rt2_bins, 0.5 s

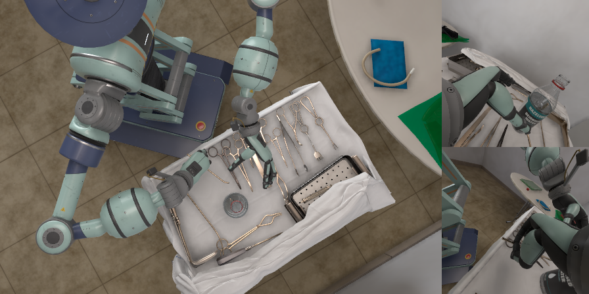R 327 -279 90, -2 8 -100, 51 86 6, 0, tips 17 40 105, 19 52 107, 7 44 65, -10 42 58. L 497 -286 156, -16 -85 -51, -98 18 0, 96, tips 15 12 123, 21 -104 125, 4 -106 125, -12 -106 121. Camera 421 -332 1525, -2 8 -100, 97 26 0

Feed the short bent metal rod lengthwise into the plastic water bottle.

0 116 131 218 179 151 88 255 128 128 128 128 128 128 128 128 128 128 128 128 123 91 115 128 128 128 0 128 128 128 128 128 128 128 128 128 128 128 128
